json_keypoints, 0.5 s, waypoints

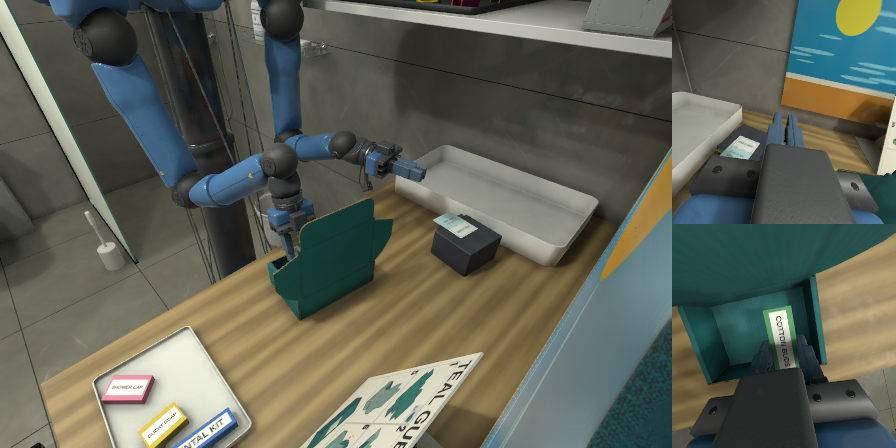R 491 -45 109, 26 -3 -96, -10 -100 1, 36. L 575 251 251, 97 23 -4, 23 -97 -2, 7. Base. Camera 1010 -358 668, -61 50 -62, 63 77 0
{"right": {"points": [459.3, -41.3, 224.3, 493.4, -17.7, 108.3, 488.1, -73.2, 108.8]}, "left": {"points": [458.7, 223.2, 256.0, 578.5, 237.8, 250.9, 572.2, 264.2, 251.3]}, "base": [0.0, 0.0, 0.000]}

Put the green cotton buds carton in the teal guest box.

{"right": {"points": [469.2, 60.5, 222.5, 502.4, 85.0, 106.6, 498.4, 31.7, 106.6]}, "left": {"points": [483.9, 231.5, 276.8, 600.8, 256.3, 292.7, 593.5, 279.3, 292.7]}, "base": [-0.1, 0.1, 0.000]}
